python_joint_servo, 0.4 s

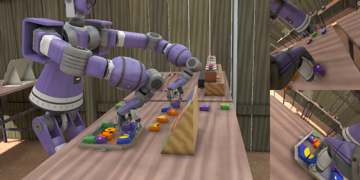R joints 99 31 -100 79 100 -104 -150, 428 -183 879, 0 0 -100, -94 -34 0, 23, tips 15 21 124, 15 73 125, 6 44 69, -10 42 60. L joints 100 54 -106 70 121 -89 -134, 417 334 871, 0 0 -100, 80 59 0, 15, tips 15 -25 124, 15 -67 125, 6 -44 68, -10 -40 60. Torso joints 469. Base. Camera 976 -1073 1252, -49 85 -20, 87 49 -6
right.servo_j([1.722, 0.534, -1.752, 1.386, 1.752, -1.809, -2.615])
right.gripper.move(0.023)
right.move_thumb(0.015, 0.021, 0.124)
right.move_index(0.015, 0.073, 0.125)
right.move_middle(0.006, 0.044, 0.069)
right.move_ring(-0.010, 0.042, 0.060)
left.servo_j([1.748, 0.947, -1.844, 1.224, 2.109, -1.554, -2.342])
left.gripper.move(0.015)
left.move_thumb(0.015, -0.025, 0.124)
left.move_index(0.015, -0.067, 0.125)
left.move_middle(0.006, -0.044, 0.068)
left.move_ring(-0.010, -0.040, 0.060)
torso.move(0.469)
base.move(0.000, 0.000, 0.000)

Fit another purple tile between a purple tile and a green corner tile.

right.servo_j([1.748, 0.531, -1.680, 1.362, 1.863, -1.828, -2.426])
right.move_thumb(0.015, 0.020, 0.124)
right.move_index(0.015, 0.072, 0.125)
right.move_middle(0.007, 0.044, 0.074)
right.move_ring(-0.010, 0.040, 0.066)
left.servo_j([1.853, 1.078, -1.831, 1.541, 2.140, -1.492, -2.042])
left.gripper.move(0.000)
left.move_thumb(0.015, -0.035, 0.122)
left.move_index(0.016, -0.057, 0.123)
left.move_middle(0.006, -0.044, 0.064)
left.move_ring(-0.010, -0.041, 0.057)
torso.move(0.470)
